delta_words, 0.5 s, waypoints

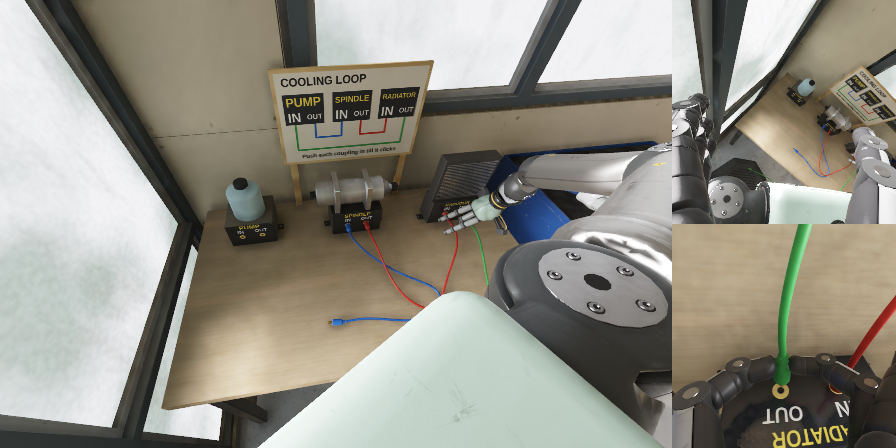R 454 681 606, -17 94 28, -95 -8 -30, 9, tips 0 -15 129, 23 102 129, 0 11 130, -23 103 128. L -264 -52 -104, -30 61 73, 70 -37 61, 126, tips 0 76 145, 23 -74 147, 0 -74 147, -23 -74 147. Base. Head -36 49. Camera 1569, 0 75 66, 100 0 0

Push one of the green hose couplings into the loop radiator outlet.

R left 1 up 2 away 12 tipnear 1 close 9t500515491i500501500m500479486r500502498 L right 0
